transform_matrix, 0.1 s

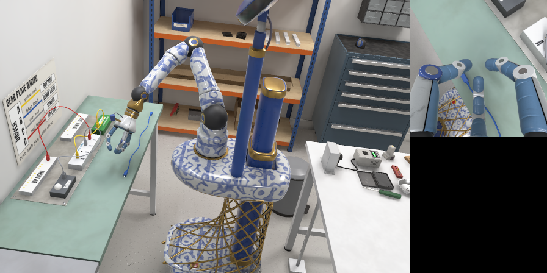R 453 144 962, 28 60 -75, 49 -76 -42, 24, tips 0 -20 146, 18 10 147, -17 10 146. Base. Camera 44 1389 1895, 3 -84 -55, -99 -9 9
matrix: 0.824 0.492 0.281 0.453 0.251 -0.761 0.598 0.144 0.508 -0.422 -0.751 0.962; gripper: 0.024; thumb: 0.000 -0.020 0.146; index: 0.018 0.010 0.147; middle: -0.017 0.010 0.146
base: 0.000 0.000 0.000

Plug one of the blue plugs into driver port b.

matrix: 0.930 0.321 0.179 0.436 0.135 -0.751 0.646 0.127 0.342 -0.577 -0.742 0.950; thumb: 0.000 -0.019 0.146; index: 0.018 0.009 0.146; middle: -0.017 0.009 0.146
